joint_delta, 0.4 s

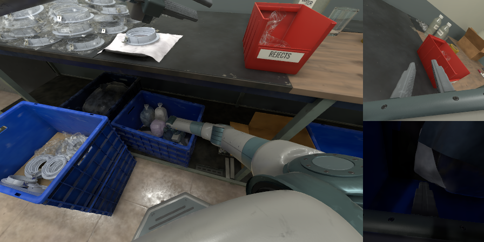R joints 43 16 -66 55 -138 89 -10, 582 -238 224, -20 -28 -94, 74 -67 4, 0. L joints 109 17 -77 110 -100 35 81, 513 -231 1037, 21 -93 -31, -64 -37 67, 40. Torso joints 385. Camera 126 -29 1105, 60 -24 -77, -37 -93 0

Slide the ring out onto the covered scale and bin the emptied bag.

R497497498491499493498504
